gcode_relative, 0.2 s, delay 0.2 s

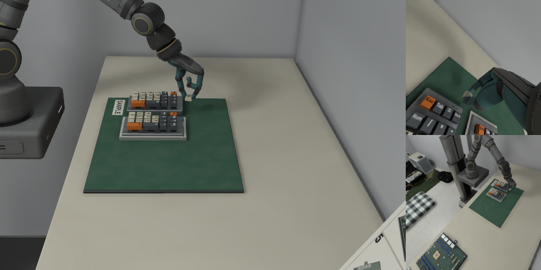R 539 -21 60, -3 1 -100, 99 -17 -3, 4, tips 13 26 104, 13 49 105, 6 37 55. Base. Camera 507 -1230 607, 5 88 -48, 100 -4 3

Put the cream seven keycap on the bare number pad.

G91 G1 X-18.7 Y-13.7 Z-0.9 A-0.2 B0.0 C21.9 S0.0
M100 (middle) 0.0 0.6 -1.4
